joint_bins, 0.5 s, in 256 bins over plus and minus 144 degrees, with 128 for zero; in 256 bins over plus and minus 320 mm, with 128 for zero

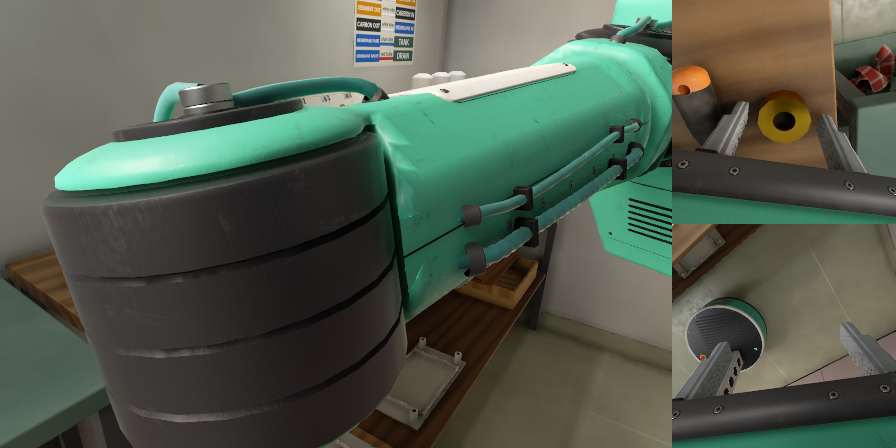R joints 1 114 14 103 117 -98 18, 443 -518 326, 0 0 -100, 0 -100 0, 110. L joints 101 109 -110 115 -98 82 10, 334 605 22, 1 0 -100, -5 100 0, 71. Torso joints 599. Base. Camera -168 676 351, 81 -46 -36, -49 -87 1

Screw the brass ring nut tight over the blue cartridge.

128 128 128 128 128 128 128 255 128 128 128 128 128 128 128 93 128 128 128 128
